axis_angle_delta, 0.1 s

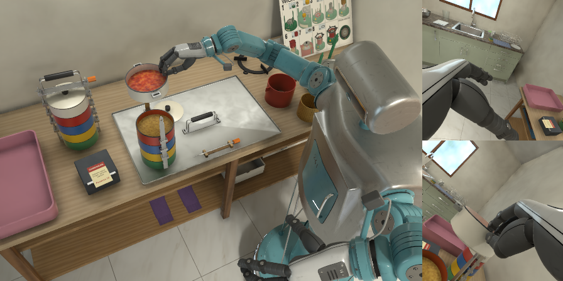R 565 -360 361, 65 11 -75, 74 13 66, 0, tips 19 52 116, 23 62 124, 4 63 128. L 436 317 545, 44 -72 -54, -82 -57 10, 96, tips 15 12 123, 21 -106 124, 4 -106 125. Base. Camera 596 560 1137, -12 -62 -77, -99 15 4

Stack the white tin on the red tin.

right position: -1.0 2.6 -0.7; rotation: 0.97 -0.23 -0.04 0.4; thumb: 0.3 1.7 -1.1; index: -0.2 -1.5 -0.6; middle: 0.0 -1.1 -0.5
left position: 0.0 0.0 0.0
base: 0.0 0.0 0.0
